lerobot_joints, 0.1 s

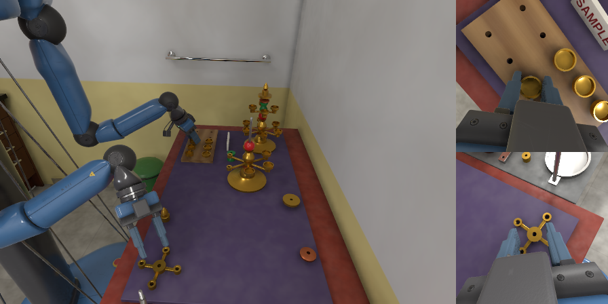R joints -18 -20 133 -43 -104 70, 349 -284 84, 27 -61 -74, -91 -40 0, 44. L joints 5 -2 116 -10 -88 20, 503 293 45, 42 22 -88, 46 -89 0, 35. Torso joints 645. Base. Camera 430 -691 596, 19 82 -54, 98 -21 2
{"right_j1.pos": -18.2, "right_j2.pos": -19.5, "right_j3.pos": 133.4, "right_j4.pos": -43.3, "right_j5.pos": -103.9, "right_j6.pos": 69.7, "right_grip.pos": 47, "left_j1.pos": 5.0, "left_j2.pos": -1.6, "left_j3.pos": 115.8, "left_j4.pos": -10.2, "left_j5.pos": -88.1, "left_j6.pos": 20.0, "left_grip.pos": 37, "t1.pos": 645.5, "forward.pos": 0.0, "left.pos": 0.0, "turn_left.pos": 0.0}

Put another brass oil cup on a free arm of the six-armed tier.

{"right_j1.pos": -18.2, "right_j2.pos": -19.5, "right_j3.pos": 133.4, "right_j4.pos": -43.3, "right_j5.pos": -103.9, "right_j6.pos": 69.7, "right_grip.pos": 47, "left_j1.pos": 5.0, "left_j2.pos": -1.1, "left_j3.pos": 117.3, "left_j4.pos": -10.3, "left_j5.pos": -90.0, "left_j6.pos": 19.6, "left_grip.pos": 26, "t1.pos": 645.5, "forward.pos": 0.0, "left.pos": -0.1, "turn_left.pos": 0.0}
